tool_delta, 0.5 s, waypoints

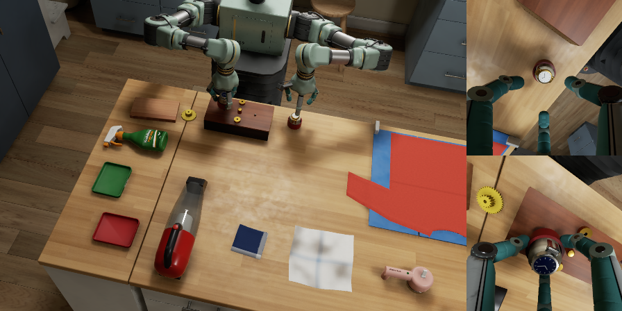R 14 1320 1232, 0 100 0, 98 0 -21, 47, tips 0 -32 146, 28 17 146, -26 16 146. L 289 1315 1215, 0 100 0, -76 0 65, 67, tips 0 42 146, 36 -21 146, -36 -21 146. Base. Camera 1439, 3 80 59, 100 -3 0

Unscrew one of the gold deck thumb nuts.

R406508508500500499485t500530486i464479477m534480478 L548591500500500579465t500481498i481511496m519511497 B500499500
